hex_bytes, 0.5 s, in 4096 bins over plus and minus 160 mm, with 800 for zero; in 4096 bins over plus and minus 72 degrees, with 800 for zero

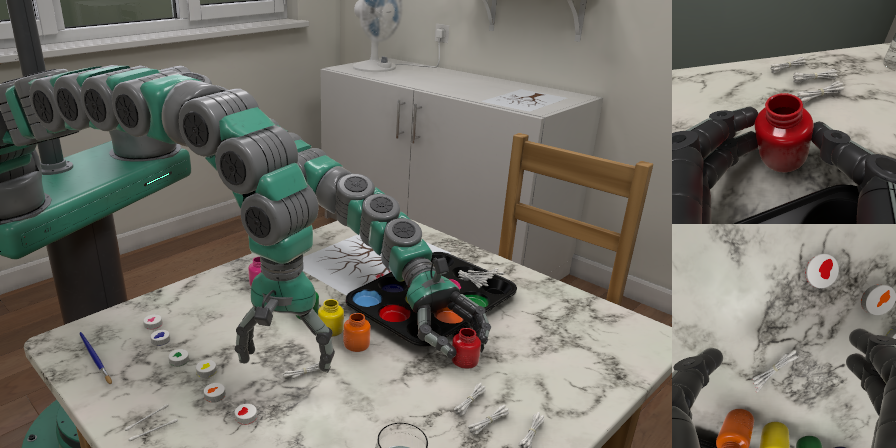R -77 576 756, -1 100 0, -97 -1 24, 105, tips 0 -61 146, 12 62 147, -12 62 147. L 213 618 843, 37 32 -87, -93 5 -38, 40, tips 0 29 146, 12 -29 146, -12 -28 146. Camera 1389, 0 43 90, 100 0 0

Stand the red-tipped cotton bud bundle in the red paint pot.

7937EB7F17FB7FE2E86768008718058006EF7CD8006EA7CF7FF7FC7FE800800800CC5800800800800800800800800800
